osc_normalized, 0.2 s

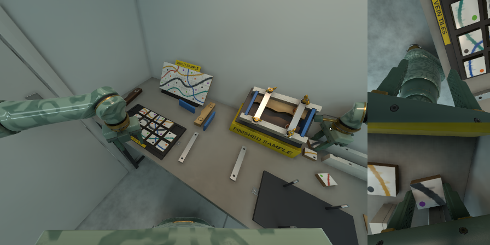R 441 -637 21, 1 1 -100, 95 -32 0, 45. L 396 207 103, -1 0 -100, 40 -92 0, 64. Base. Head 0 49. Camera 137 0 531, 65 0 -76, -1 -100 0

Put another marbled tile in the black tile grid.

[-0.001, 0.001, 0.006, 0.000, 0.000, 0.000, 0.36, 0.000, 0.000, 0.000, 0.000, 0.000, 0.000, -0.16, 0.000, 0.000, 0.000, 0.000, 0.000]
